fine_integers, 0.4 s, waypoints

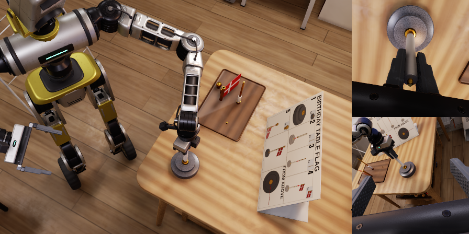R 400 -147 408, 52 75 -40, 70 -65 -30, 110. L 500 263 164, 0 0 -100, -49 87 0, 15. Camera 982 -79 1434, -42 26 -87, 51 86 1
39992,-14671,40780,-20790,-6780,-11414,11000,49982,26324,16355,-7969,30375,-5,1526

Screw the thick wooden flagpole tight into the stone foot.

40015,-14655,40774,-20805,-6763,-11419,11000,50013,26424,16255,4380,31094,-26,966
